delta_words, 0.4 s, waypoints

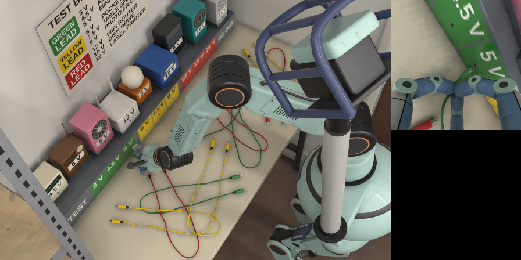R -282 1501 842, -54 74 39, 20 -33 92, 2, tips 0 -9 133, 6 3 130, -8 7 134. Base. Camera 1541, -6 84 53, 100 7 0

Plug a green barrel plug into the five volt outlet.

R left 5 down 11 away 3 tipaway 0 close 2t500505497i498499500m506494495 B499500500
